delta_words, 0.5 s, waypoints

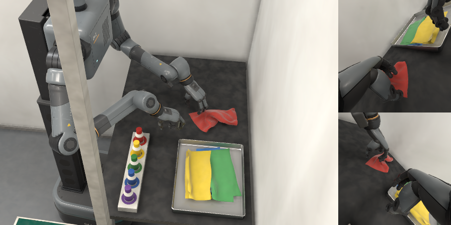R 35 1371 1176, 1 100 0, 99 -1 16, 50, tips 17 14 124, 27 80 125, 6 80 125, -13 40 66. L 151 1426 1341, -1 100 -1, -84 0 54, 47, tips 16 -16 124, 26 -79 125, 6 -79 125, -13 -40 67. Base. Camera 1492, 2 74 68, 100 -2 0

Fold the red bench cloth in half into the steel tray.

R right 0 open 1t500500500i500500500m500499500r500500500 L right 14 down 39 away 13 ccw 24 open 1t500501500i500499500m500499500r500500500
